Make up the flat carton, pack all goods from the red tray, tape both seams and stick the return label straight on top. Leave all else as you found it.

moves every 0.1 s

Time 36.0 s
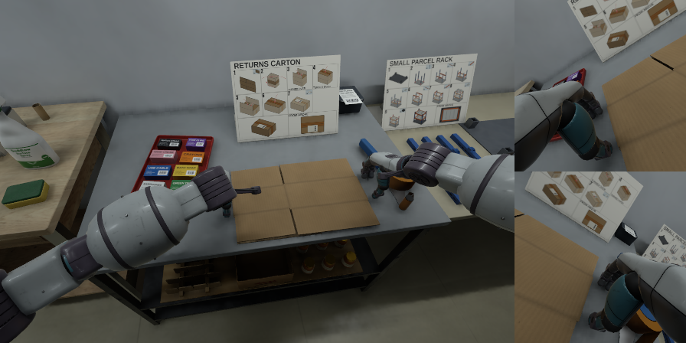C548 R597669384500600500495500600063t521516653i530600655m505600654e660576267 L475668367500600500524500403063t521484653i530400654m506401654e385618275 E492549

R500508500 L500508500
R500504500 Lt500499500e499499500
hold
hold
R495503500t500500501 L504507500
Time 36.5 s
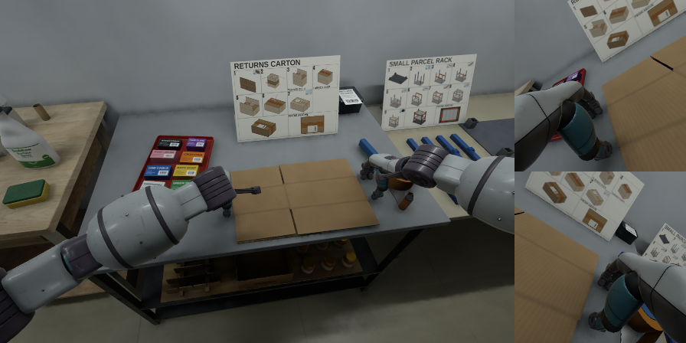C548 R597670385500600500495500600063t521517653i530600655m505600654e660577268 L475668367501600500524500403063t521484653i529400654m506400654e384617276 E492549

R490502499 L509505501
R486502498t501499501 L512504502i501501500
R487503499 L512503502
R491503500t503499500 L509503501t503499501
Lt504500501
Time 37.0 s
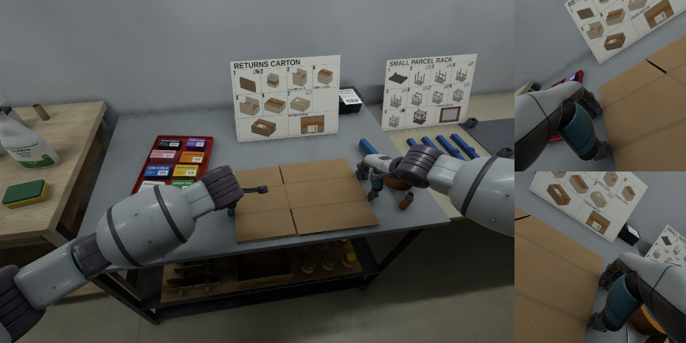C548 R592669384501600499495501600064t519515653i529600655m505600654e659579269 L479668367500600500524500403062t519483653i529400654m506400654e388619277 E492549

Rt504500500i501500500 Li501500501
Rt505501500 Lt505500500
Lt505500500
R498502500i502500500 Lt505500500
R498500500t505501500 L501503500t506500500
R497493500
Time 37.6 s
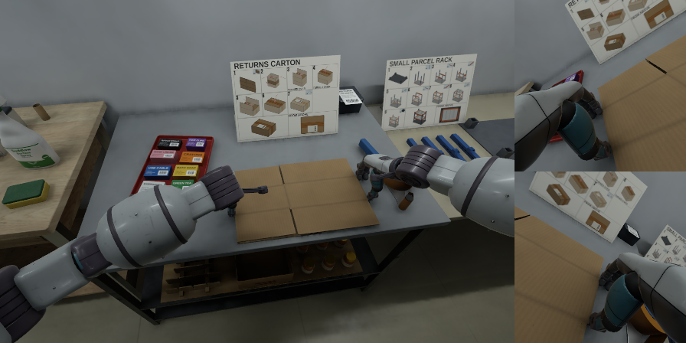C548 R592669384501600500495500600064t521516653i530600655m505600654e659579269 L478668367500600500524500403063t520484653i530401655m506400654e388618277 E492549

R495484500
R492473499t504501501 Li501500500
R490467498e505485501 Lt506499501
R485463498i502499500e504485503
R481462498t505500500i502498500 Li501499499
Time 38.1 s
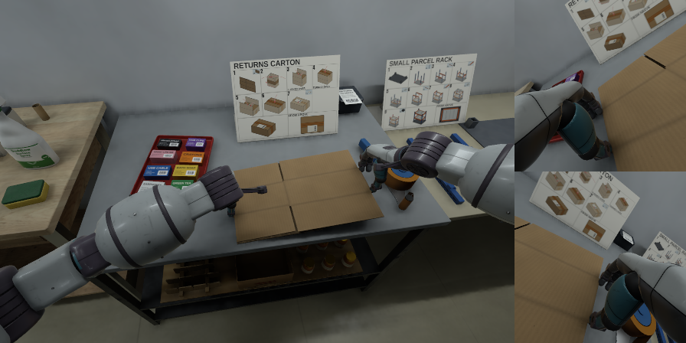C548 R590656383501600500496500600063t520517654i529601654m505600654e661573268 L478668367500600500524500403063t521484653i530401655m506400654e387618277 E492549

R476464497
R471467495t507499500 L504503500500500499500
R466470494t508499500i504497500 L503503499501500494500i502499500
R467471495t507499500 L500502499502500488500t508500500
R465475495 L496501499503500481500i502500501e477501474
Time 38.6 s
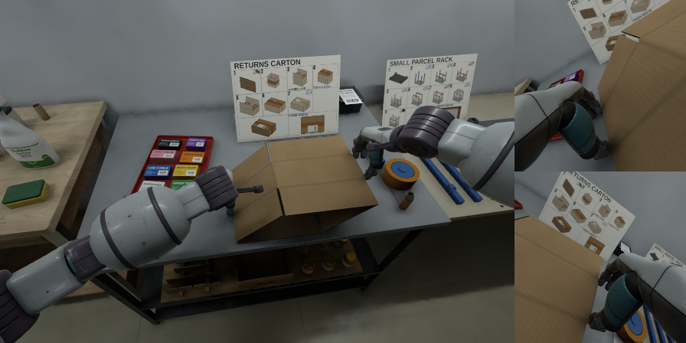C548 R579639382501600501496499600063t521516653i531600654m505600654e660571271 L478668367507600501524499403063t520483654i530400654m506401654e385619274 E492549

R462480494 L495500499504500477500
R460486494 L495500499504500475500
R458491494i501498501 L497501498503500474500m500499501
R457497493e482518522 L497501499502500475500i500502500
R458497495500500500500e480517523 L496502499502500477500
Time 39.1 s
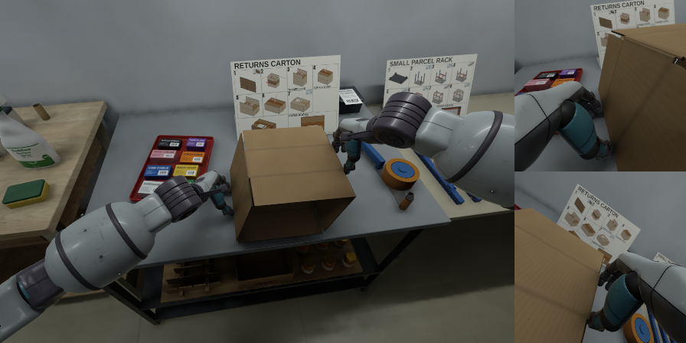C548 R560630379500600500495500600063t525516653i532598655m505600654e654578280 L476666367544589507522497403063t524484653i531399655m506401654e373619258 E492549

R459497495500500502500t501500501i499501500 L495502499502500480500i499502500m499498502
R459500494499500503500 L494502498501500482500t503500500i499500500
R460503494499500504500t499500500i499501499 L493503498501500484500t501500500m499497502
R460504495499500504500t499500500i499501499 L492504499501500485500m499497501
R461505495499500505500t499500500i499501500 L491504499501499486500t500500499
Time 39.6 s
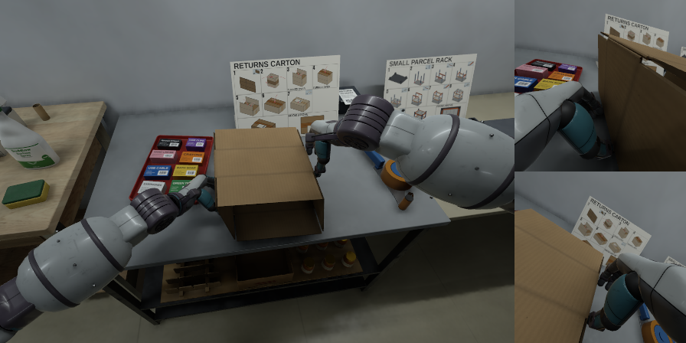C548 R539630376495600499495500600063t524516654i530599654m505600654e643588290 L474665366568573510520495402062t524484653i530401655m507401655e367619247 E492549

R462504495499500505500t499500500e480516515 L490503499500499486500e489493490
R466501495e481512515 L492503498500499490500t500500499
R471497496500500502500 L493503499499500494500m498497501
R474497497 L497502499499500497500t500500501
R477500497 L495500499499500499500
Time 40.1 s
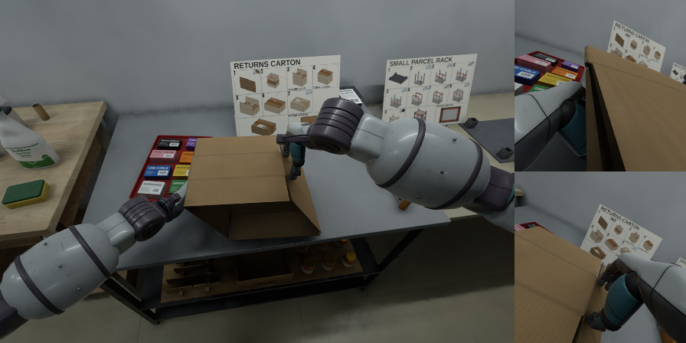C548 R523630374490599499495501600063t521516654i530600655m505600654e634594297 L471665366578562512520494402063t522484653i530401655m506399655e363616244 E492549

R482504498 L483490493500503500500m498499500
R487505498t500500499 L468479488501507501500
R489505498 L458469484502509501500t499500500m500501499
R489506498 L456468482502510501500m501502499
R491508498 L459470483502510501500
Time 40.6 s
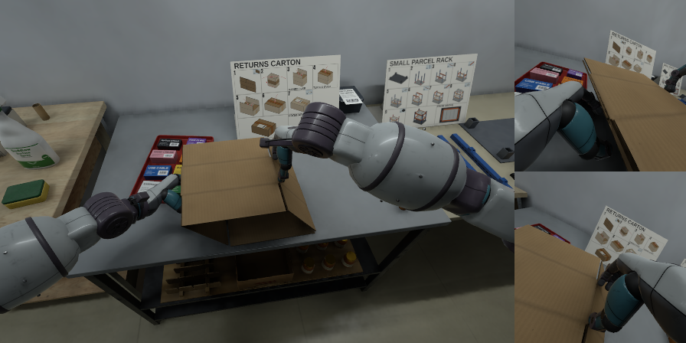C548 R515632372490599498495501600063t521516653i530600655m505600654e628598300 L456655359578563505509497400063t522484653i530400655m505399655e348595242 E492549

R491508499t500500501 L464473487502509501500i500500499m501501500
R490510499 L465475487501508501500e481464486
R488511499 L463473485501509501500e485478475
R490510498 L468476486501508500500i500500501
R494506499 L483484492
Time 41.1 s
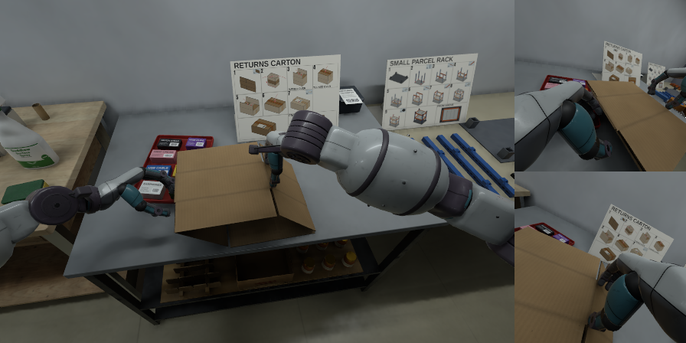C548 R510636371490599498495501600064t521516654i530600655m505600654e623602301 L438642352576565496495500400063t521484653i530400654m506400654e338576234 E492549

Re500498501 L496495498
L502500501500501500500
L502500501
Rt501501500
Li501499500
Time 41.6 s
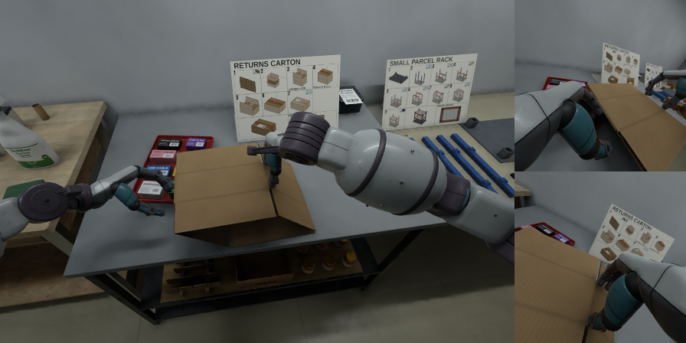C548 R510637372490599498495501600064t521516654i530600655m505600654e623601301 L436641351576564495494500400063t521484653i529401655m506400654e337576233 E492549

R505498500t501500500i500497500m500497500
R515491502t501504500m500499500
R525485504t501515498i500491499m500496499
R529485504t501526496i500485498m500493499
R528489503t501524495i500486497m501493498
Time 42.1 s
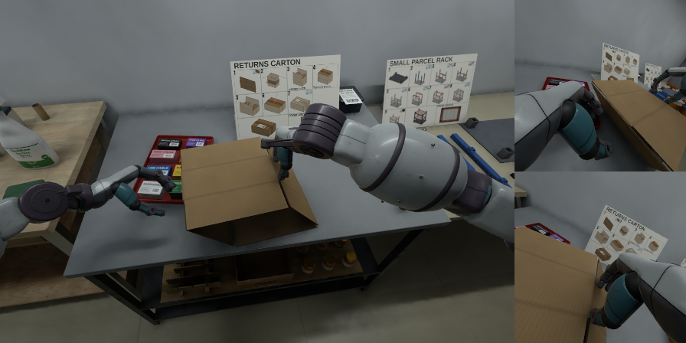C548 R518632373490599499495501600042t522530652i530590654m505595654e630597298 L437641351576564495494500400063t521484653i530400655m506400654e337576233 E492549

R527494504t499489501i500506501m500501501
R526500504t498478504
R526505504501500501500t497474503e522488483 L501501501
R526509503503499508500t497484501e530487472 L504501501500501500500
R526510501507497518500e540485454 L509502502500502500500
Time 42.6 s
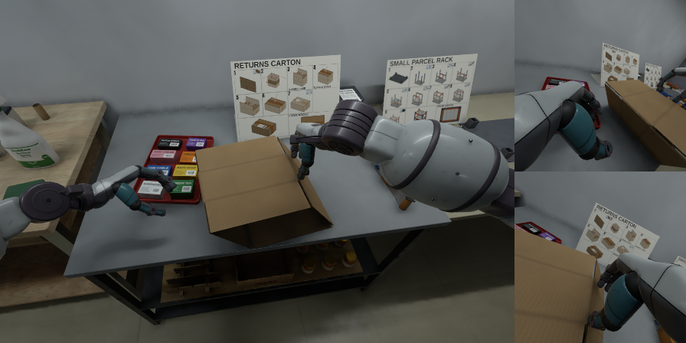C548 R531631375486599500495499600061t522514654i530595655m506595654e641591290 L437641351576564495493500400063t521484653i530400655m506400654e338576233 E492549

R525511500509496527500e544483443 L513503503500503500500
R523509500510496531500t498501500 L514503503500503500500
R522510500508496531500t498504500 L514505503500504500500
R520512501501497528500t498505499 L516506504500504500500
R518513503493499524500t498506499 L517505505500504500500
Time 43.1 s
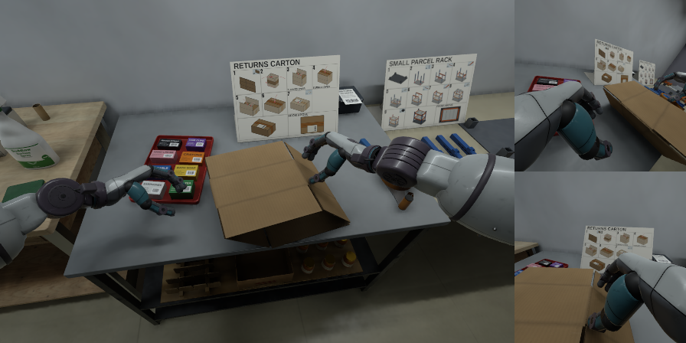C548 R540636376442581508493485599061t521514654i530595655m505596654e658582267 L444643353576564490487500401063t521484653i530400655m506400654e340581239 E492549

R514513506486500518500t498505499 L517505505500504500500
R512511507482501513500t500505500 L516505505500504500500
R510510507478502509500t500504500 L517505504500504500500
R509514506471502509500t500504500e492507513 L519505505500504500500
R508515506466503510500t500503500e487518514 L521505505500505500500
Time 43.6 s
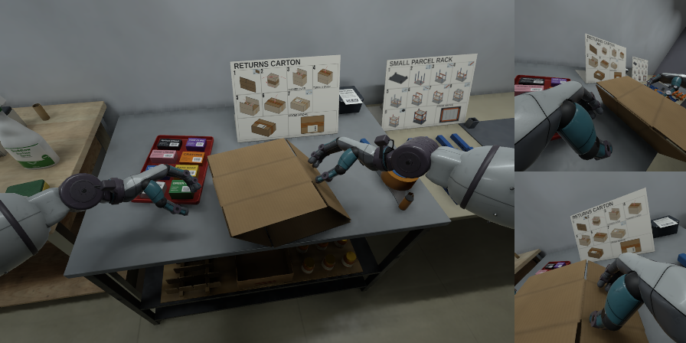C548 R546641377424564485496518598055t520520653i530596655m505596654e659577271 L453646355575564485480500402063t521484653i530400655m506400654e345587245 E492549

R507516504465504512500t501503500e486520514 L521506505500505500500
R506515504466506512500t501501500 L520505505500505500500
R504516502466508512500t501499500 L519505504500504500500e509507516
R502513502471508511500 L516504504500503500500
R500509500482505507500 L510502502500502500500
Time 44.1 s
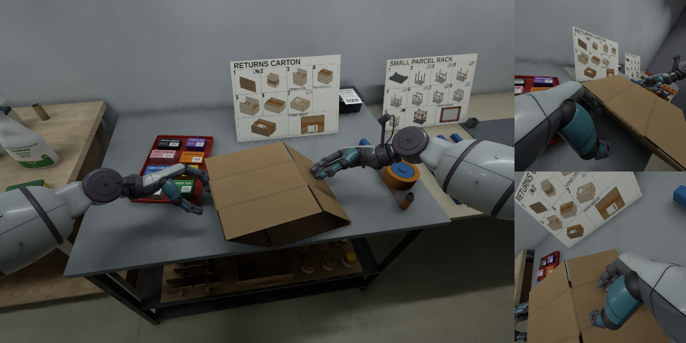C548 R548646378411530466496569572051t521521653i530596655m506590653e652585277 L463648357574564479472500404062t521484653i530401655m506400654e349591252 E492549

R499506498t500499500m500506502
Rm499509503
Rm499510503 Li500499499
R499503498500499499500m498512504 L501500500
R505499500501499499500m498513504 L500502499
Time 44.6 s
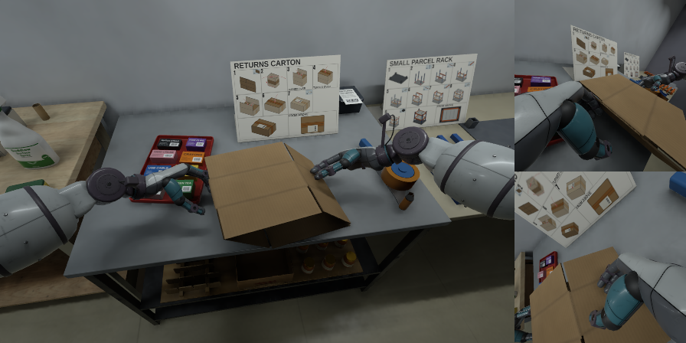C548 R548646378410526466496573569052t521521653i530595655m507590653e651586278 L464648357574564479472500404062t521484653i529401654m506400654e350591253 E492549

R512498503506497498500m498513504 L499503497500500500500i501498500
R517504505516494496500m498511502 L502503492500498500500
R518511506525492493500 L505503487500496501500
R519517504530490491500m500499499 L508505483500494501500i500501501
R519519504532489491500m501496499e505503486 L509504483500494500500
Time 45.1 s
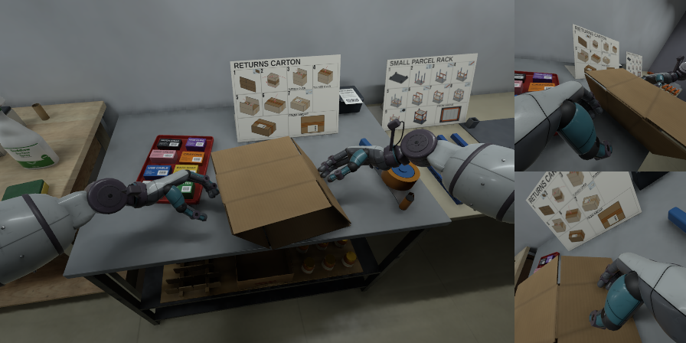C548 R557650380416544467492549587058t521521653i530595655m504603656e653586274 L465650352574564482477500403063t521484653i530399654m506400654e348590250 E492549

R519521504533489491500m501494499 L509504483500494500500i500501500
R517521504532490491500m501495499 L509503484500495500500
R512521502527492492500 L508503486500495500500
R506520500520494494500 L506502490500496500500e499502493
R498518498511496497500 L505500495
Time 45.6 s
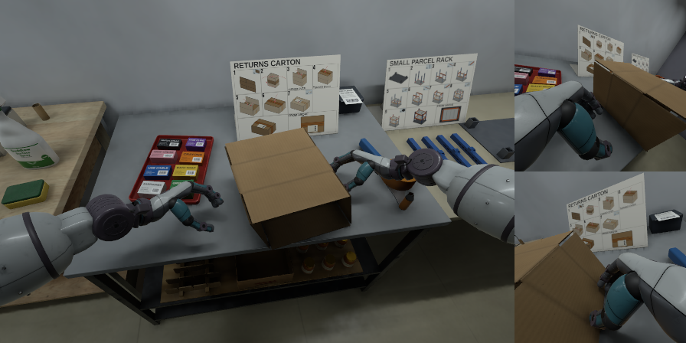C548 R564662382429568483480504598055t521520653i530595655m506596655e654592267 L469652345576564489486500401063t521484653i530401654m506400654e346589246 E492549

R492516498505498499500 L505497499
R493511499 L509493502
R498505500 L513488504
R502501501 L518485506
R504501501 L520486506
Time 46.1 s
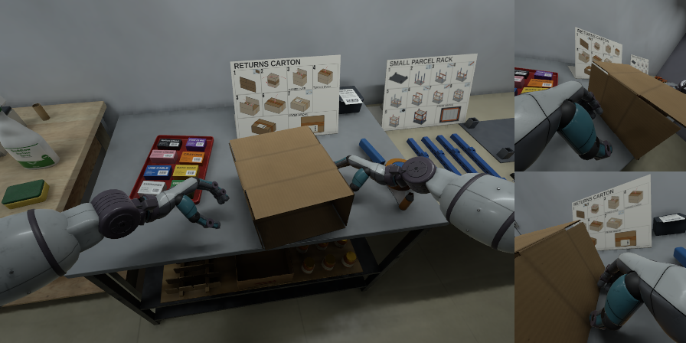C548 R563666382430570485479500598055t521520653i530595655m506596655e652595266 L475647346576564489486500401063t521484653i530401654m506400654e348592248 E492549

R505500501 L522486507
R506500501 L522487507
R505501501 L523489507
R505499502498500500500 L522492507
R505493503491501501500 L518497505
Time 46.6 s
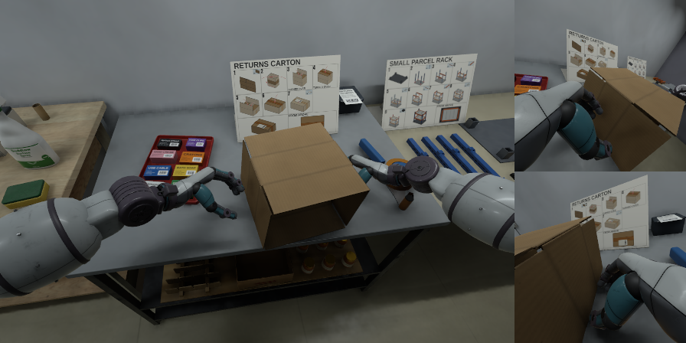C548 R565666383430569484479501598055t521520653i530595655m506596655e652595266 L486641350576564489486500401063t521484653i530401654m506400654e354598254 E492549

R505485504483501502500 L512502504
R505477505474502504500 L506508502
R504474505467503505500 L502510501
R503475505465505505500e493486529 L500511500
R502478504465506506500e491490527 L500511501
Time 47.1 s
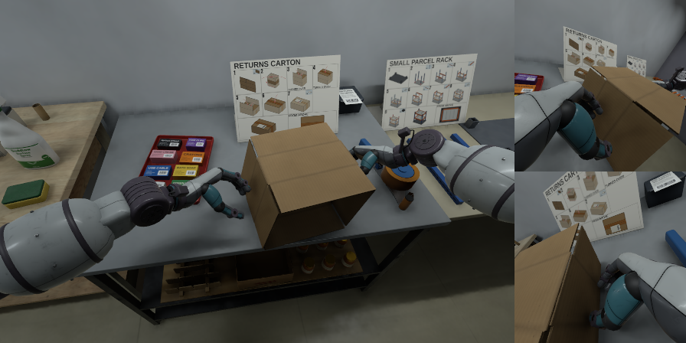C548 R567655384424551460482543589055t521520653i530596655m506596655e650589277 L489644351576564489486500401063t521484653i530401654m506400654e357601256 E492549

R502481502466508507500e490494523 L500512500e501502500
R501484501470508506500 L500510500e501501500
R500491500482505503500 Le500500499
R499497500493501501500 L500502500
R499500500
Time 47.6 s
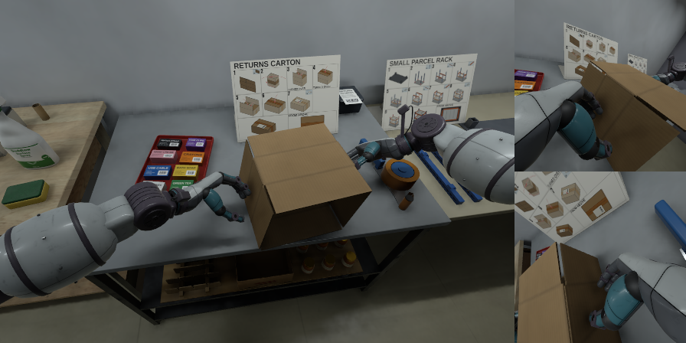C548 R567648384416526452485573567055t521520653i530596655m506596655e647587284 L489648351576564490486500401063t521484653i530401654m506400654e358602256 E492549

hold
hold
hold
R500500499 L500500499
hold
hold
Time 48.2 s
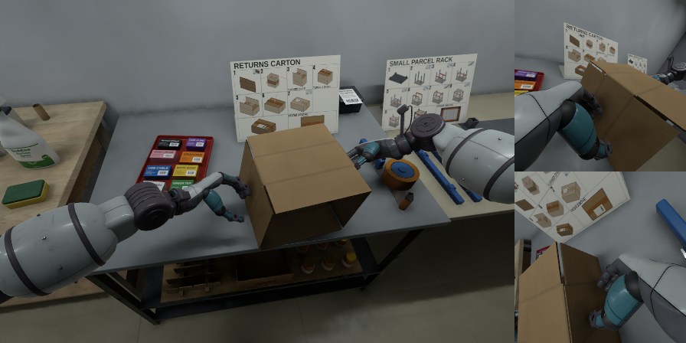C548 R567648384416526452485573566055t521520653i530596655m506596655e647587284 L489648351576564489486500401063t521484653i530401654m506400654e358602256 E492549

hold
R498500498500501500500 L503500501
R496500496 L506500503500501500500
R495500496500502500500 L507499505
R494500496 L508500505500502500500
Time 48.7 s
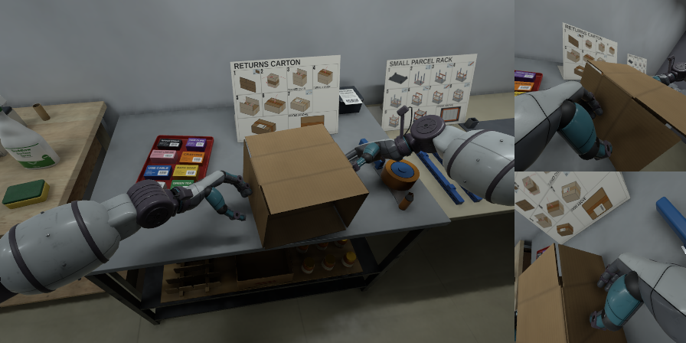C548 R566648383415526453486573567056t520519653i529595655m506596655e648587283 L491648352576564489486500401061t521484653i529404654m506400654e359603257 E492549

Rt502501501 L507500503i501496501
Rt503502501 Li501493501
Li502491501
Ri501500500 Li502489501
Rt504502500 Li502488501
R495499499 L505499500i502487501
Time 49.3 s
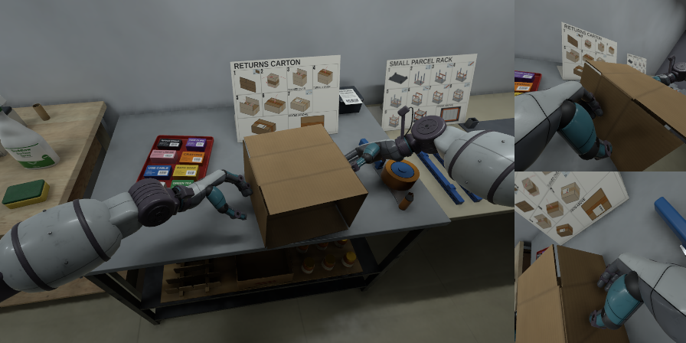C548 R566647383415526454486573567056t520520654i530596655m506596655e649587282 L491648353576565489486500401060t521484653i529406654m506400654e359603258 E492549

R495497498i501499500 L504497500i503486501
R494489498499501500500 L504489501i503486501
R493482497496502501500 L503481502i503486501
R492479497490505502500t503501500i500497500 L502476503501502499500
R491481496484508503500 L500477503500503499500i503486501
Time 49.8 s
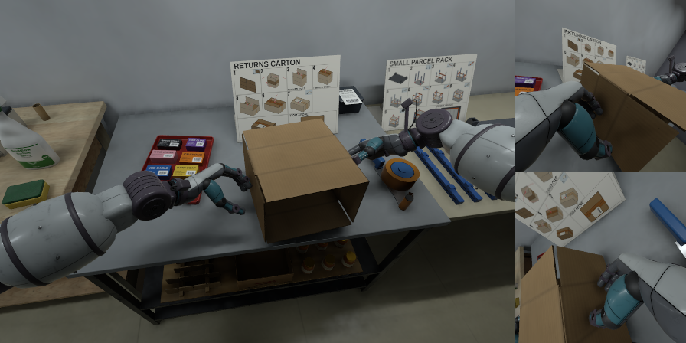C548 R566640383412522457490579561055t522521653i530597655m506596655e650584282 L490641353576565489485500401062t521484653i529401655m506400654e358600259 E492549

R490481496480510503500i501496500 L499477505500504499500i504487501
R489482496478511503500t502500499 L498478506e494481512
R488483495477511502500i501495500 L499480506500504500500i504489500e495483512
R488484495478511501500 L499482506500504500500e497486510
R489484495478512500500i500494500 L499482506501504499500e498488509
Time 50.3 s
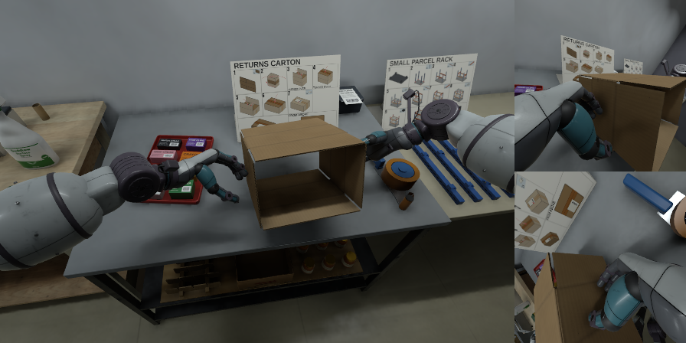C548 R564631383404507473498596529056t523520653i531596655m506596655e653579281 L487631356575565486482499402063t521484653i529399655m506400654e354592262 E492549

R488486495478512498500 L498484506501504499500
R488488495478511497500 L498487505500504500500i504491499
R489488496479511497500t500502501 L499488506500504500500
R489492495479511496500t499503501i499496499e501489504 L499493505500504499500
R489495495479512494500i499501500 L499495505500504499500i504493500
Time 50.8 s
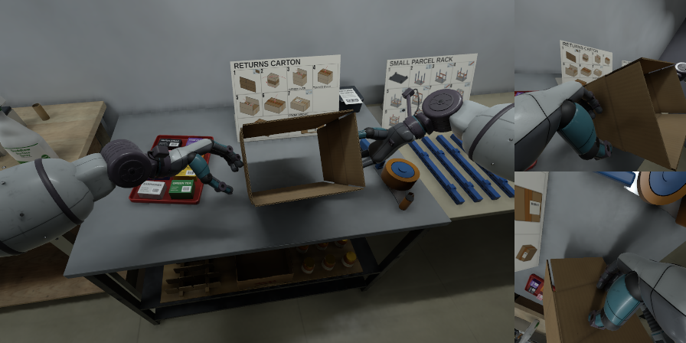C548 R561626382401506492507599491054t523520653i530591654m506596654e655573281 L483626359575564483478499402064t521484653i530398654m506400654e353587263 E492549

R489496496479512493500t499502500i500504500m500499500 L498497504501504499500
R489499496479512492500t499502500 L499500504501504500500i504494501
R488502496480511491500i500502500m500498500 L499504504500504500500
R488505497480511490500t498502500 L499506504500505499500i503494501
R488510497479510489500 L499511504i503494501
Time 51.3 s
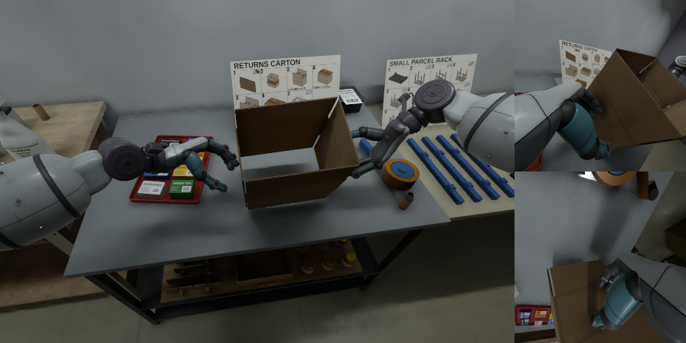C548 R559627381403522509516588455055t523521653i530595655m506596654e654570284 L480628361574564480474500403063t521484653i530400655m506400654e353587264 E492549

R488513497479510489500m500497501 L499515504501504499500
R488516497479509489500 L499518504501504500500
R489517498481508489500t497502500 L500519503500504500500
R490512498488505493500 L502512502i503491500
R492505499495502497500 L504505500
